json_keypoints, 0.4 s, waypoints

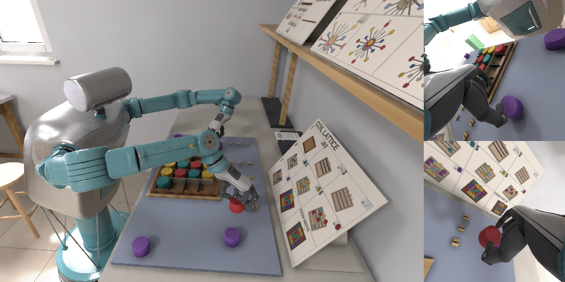R 723 -252 94, 0 0 -100, 95 -31 0, 25, tips 17 19 107, 17 74 107, 6 45 63. L 622 155 69, 0 0 -100, 51 86 0, 33, tips 15 -14 109, 16 -80 110, 6 -44 74. Base. Camera 690 -771 616, -8 86 -51, 100 10 1
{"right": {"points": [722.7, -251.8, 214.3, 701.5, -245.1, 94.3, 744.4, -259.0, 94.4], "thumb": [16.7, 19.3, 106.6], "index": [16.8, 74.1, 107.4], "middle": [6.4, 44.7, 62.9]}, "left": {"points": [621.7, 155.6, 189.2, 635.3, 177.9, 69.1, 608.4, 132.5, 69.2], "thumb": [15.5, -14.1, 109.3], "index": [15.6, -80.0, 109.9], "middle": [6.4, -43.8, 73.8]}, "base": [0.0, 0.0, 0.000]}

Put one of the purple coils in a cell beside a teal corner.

{"right": {"points": [658.4, -171.5, 214.1, 643.6, -166.9, 94.2, 671.9, -176.1, 94.0], "thumb": [16.7, 25.2, 104.9], "index": [17.6, 68.1, 105.5], "middle": [6.4, 44.8, 62.6]}, "left": {"points": [631.1, 176.8, 169.6, 643.4, 200.4, 49.7, 618.3, 154.5, 49.6], "thumb": [15.4, -14.2, 109.3], "index": [15.4, -79.3, 109.1], "middle": [6.5, -43.8, 73.9]}}
